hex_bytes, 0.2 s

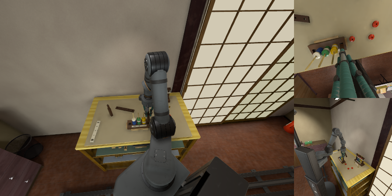R 11 704 532, 0 100 0, 82 0 58, 24. Base. Camera 865, 0 70 71, 100 0 0

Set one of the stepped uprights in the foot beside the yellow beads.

80180888780C8087F2FFF800800800
